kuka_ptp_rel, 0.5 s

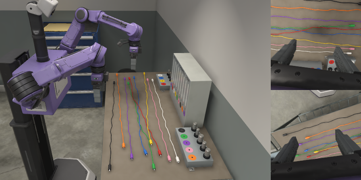R joints 150 50 60 117 -14 -112 94, 385 -181 1104, 0 0 -100, 0 100 0, 94. L joints 156 15 22 86 5 -91 48, 527 202 1101, 0 0 -100, 0 100 0, 94. Torso joints 700. Base. Camera 600 -1141 1684, -4 87 -50, 100 6 2

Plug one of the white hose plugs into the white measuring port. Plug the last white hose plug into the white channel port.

R: PTP_REL {A1 0.20, A2 0.38, A3 -0.07, A4 0.28, A5 0.02, A6 -0.13, A7 0.05}
L: PTP_REL {A1 0.06, A2 -0.18, A3 0.11, A4 -0.02, A5 0.10, A6 -0.03, A7 0.15}
SET_base({forward 60.3, left 4.0, turn_left 7.53})
